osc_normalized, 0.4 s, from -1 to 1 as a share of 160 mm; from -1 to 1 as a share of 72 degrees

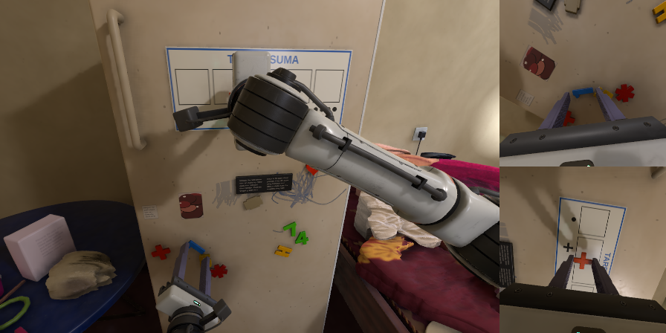R 635 4 1164, 99 11 0, 0 0 100, 45. L 634 132 754, 99 11 0, 8 -66 -75, 63. Base. Head -2 22. Camera 163 -2 1200, 93 -2 -37, -3 -100 0

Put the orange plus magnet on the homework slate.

[0.147, 0.116, 0.105, -0.003, -0.001, 0.005, 0.33, 0.000, 0.000, 0.000, 0.000, 0.000, 0.000, 0.01, 0.000, 0.000, 0.000, 0.000, 0.000]
